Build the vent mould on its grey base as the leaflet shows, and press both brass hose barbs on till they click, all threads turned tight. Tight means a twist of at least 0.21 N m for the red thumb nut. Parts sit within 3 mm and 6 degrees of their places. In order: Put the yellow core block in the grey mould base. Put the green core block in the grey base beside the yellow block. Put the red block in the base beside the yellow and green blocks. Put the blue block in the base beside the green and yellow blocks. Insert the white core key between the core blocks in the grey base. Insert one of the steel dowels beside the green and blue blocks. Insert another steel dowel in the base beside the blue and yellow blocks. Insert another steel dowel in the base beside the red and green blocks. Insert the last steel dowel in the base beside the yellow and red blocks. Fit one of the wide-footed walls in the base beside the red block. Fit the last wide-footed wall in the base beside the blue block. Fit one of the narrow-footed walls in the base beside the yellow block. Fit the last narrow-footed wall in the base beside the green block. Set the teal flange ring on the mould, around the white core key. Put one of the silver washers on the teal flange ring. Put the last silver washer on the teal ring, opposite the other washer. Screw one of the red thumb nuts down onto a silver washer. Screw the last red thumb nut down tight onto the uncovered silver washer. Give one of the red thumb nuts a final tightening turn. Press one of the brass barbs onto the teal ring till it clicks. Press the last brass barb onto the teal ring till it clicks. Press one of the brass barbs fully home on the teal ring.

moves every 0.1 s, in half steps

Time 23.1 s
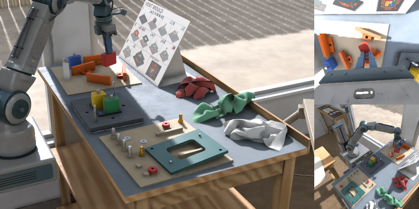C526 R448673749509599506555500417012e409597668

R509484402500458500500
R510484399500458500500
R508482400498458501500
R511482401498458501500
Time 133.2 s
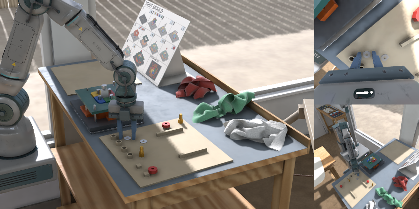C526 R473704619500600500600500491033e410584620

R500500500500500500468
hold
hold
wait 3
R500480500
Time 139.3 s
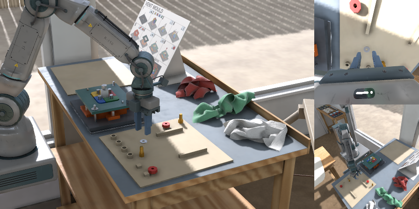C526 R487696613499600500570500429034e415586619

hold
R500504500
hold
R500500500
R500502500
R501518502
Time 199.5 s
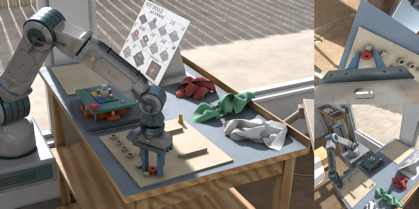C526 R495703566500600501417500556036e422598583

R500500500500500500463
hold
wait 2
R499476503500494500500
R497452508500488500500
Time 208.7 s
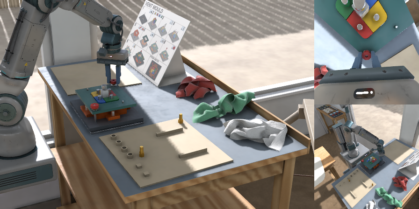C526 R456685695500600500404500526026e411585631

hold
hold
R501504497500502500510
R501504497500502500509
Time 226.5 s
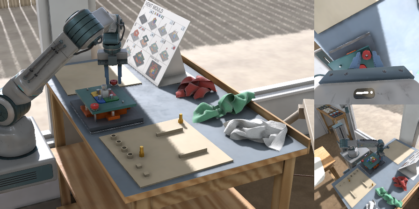C526 R456685695500600500598500518035e444606610

R500500500500386500500e546552484
R500502500500386500500
R500500500500386500500
R498500501498386501500e540554496
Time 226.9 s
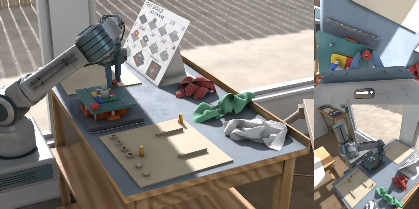C526 R456685695500600500557500582035e452616607

R498500501498386501500
R500502500500386500500e535556500
R500500500500386500500
R500500500500386500500e529554502
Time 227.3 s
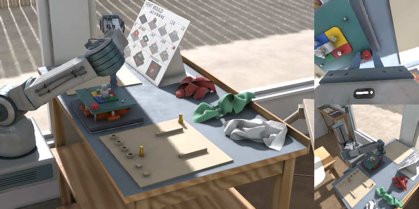C526 R456685695500600500482500598035e459627607

R501500502500410500500
R500500500500452500500
hold
hold
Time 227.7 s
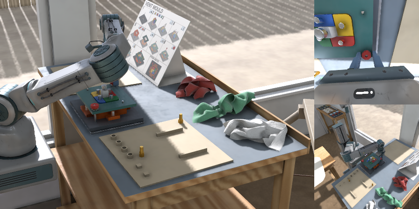C526 R456685695500600500453500588035e462632607

R500500500500500500465
hold
hold
hold
R498500501500524500500
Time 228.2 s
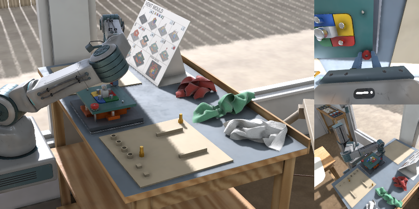C526 R456685695500600500453500588026e462632607

R498500501500566500500e487474499
R498500501500600500500
R500500500500612500500
R500500500500614500500e469448499
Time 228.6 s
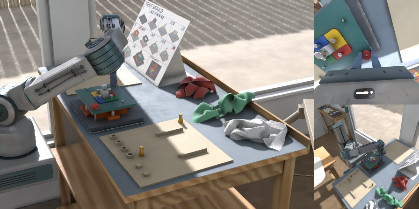C526 R456685695500600499508501600026e458625607

R500500500502614499500
R500500500502614499500e465450505
R500500500500614500500
R500500500499614498500e460450509
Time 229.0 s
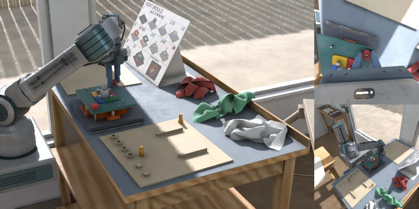C526 R456685695499600500576501565026e451615608

R500500500499614498500
R500500500499614498500
R500500500499614498500e453448518
R500498500499614498500
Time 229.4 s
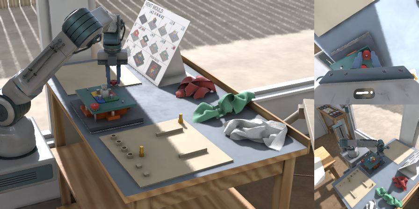C526 R456686695499600500600501492026e442604611

R500498500499614498500e451454522
R500498500499614498500
R500498500499614498500e449460527
R500498500499614498500
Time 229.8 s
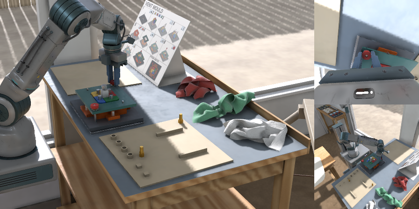C526 R456686695499600500565501424026e432596616

R500498500499614498500e452466530
R500498500499614498500
R500498500499614498500
R500498500499614498500e457478528
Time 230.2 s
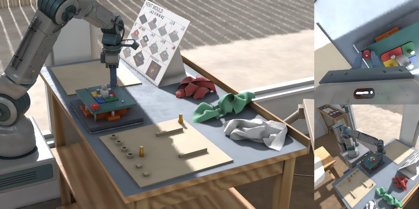C526 R456686695499600501492501400026e423590622

R500498500499614498500
R500496500499614498500
R500496500499614498500e470486522
R500496500499614498500
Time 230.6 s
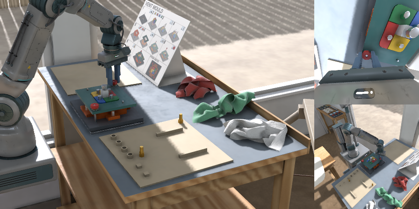C526 R456686695500600501424500435026e416587627

R500496500500614500500
R500496500500614500500
R500496500500614500500
R500496500500590500500
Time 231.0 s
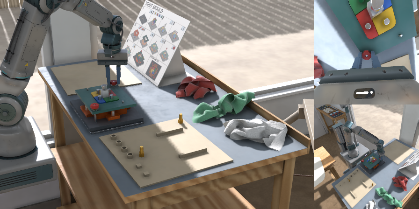C526 R456686695500600500400500508026e412585631

R500496500500548500500e495498502
hold
hold
hold
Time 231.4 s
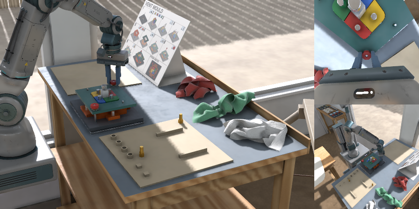C526 R456686695500600500404500529026e411585632

R500496500500500500510
R500496500500500500509
hold
hold
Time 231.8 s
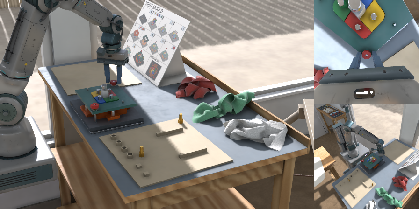C526 R456685695500600500404500529035e411585632

R499500498500476500500
R499500498500434500500
R499500498498402501500e518506486
R500502500498388501500
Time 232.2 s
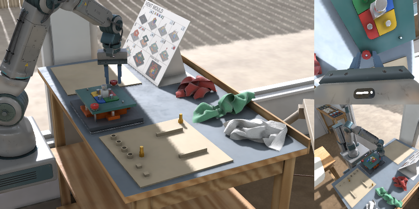C526 R456685695500600500402500483035e412585630

R502502499500386500500
R500500500500386500500e525510478
R500500500500386500500
R500500500500386500500
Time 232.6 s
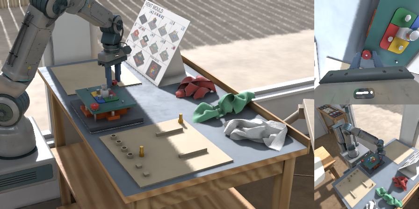C526 R456685695500600500443500418035e417587626

R500500500500386500500e534516474
R498500501498386501500
R502500499499386503500
R500500500499386503500e546526471
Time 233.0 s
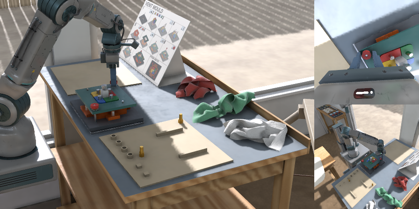C526 R456685695499600500518500402035e424591621

R500500500500386500500
R500502500500386500500e550534469
R500502500500386500500
R500500500501388502500e553544472
